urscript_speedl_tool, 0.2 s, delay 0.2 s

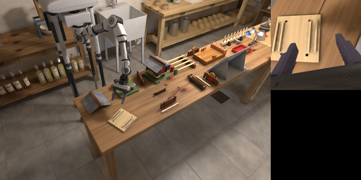R -126 945 877, -29 71 -64, -91 0 41, 70. Base. Camera 1873, 0 69 72, 100 0 0

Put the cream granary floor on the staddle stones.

speedl(in_tool([0.026, -0.038, 0.041, -0.25, 0.00, 0.24]), a=5)
rq_move(92)
set_base([0.000, 0.000, 0.00])
